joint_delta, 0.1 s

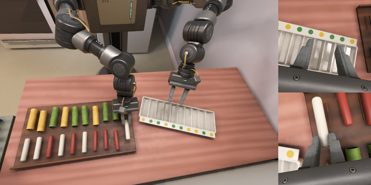R joints 103 -3 -112 58 -65 -5 -23, 730 -44 67, 50 -3 -87, -6 -100 -1, 18. L joints 120 25 -120 86 -47 6 -47, 710 179 180, 53 -22 -82, -38 -92 1, 41. Torso joints 654. Base. Camera 932 -93 725, -46 19 -87, 21 97 10

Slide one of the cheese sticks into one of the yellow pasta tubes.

R529532527698449446648497 L499501500500501499500500 B500500500
